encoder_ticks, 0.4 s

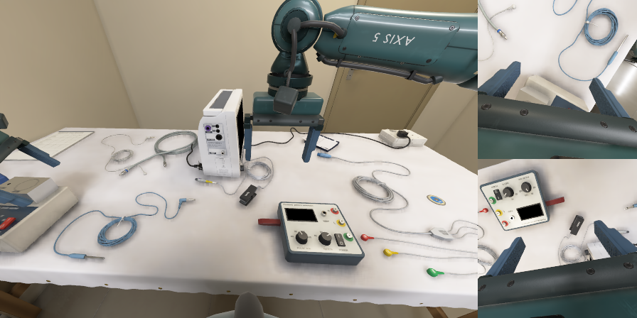R joints 120 24 -93 95 -62 97 -108, 412 -62 238, 0 0 -100, 0 100 0, 110. L joints 89 93 -73 91 -71 90 -76, 396 505 156, 28 -31 -91, -94 -27 -20, 110. Torso joints 230. Base. Camera 118 4 426, 82 4 -57, 5 -100 0
3413,2325,993,3130,1344,3153,817,110,3060,3110,1222,3087,1239,3074,1188,110,230,0,0,2048

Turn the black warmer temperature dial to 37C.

3412,2326,993,3130,1344,3153,817,110,3066,3082,1243,3065,1078,3221,1085,110,230,0,0,2048
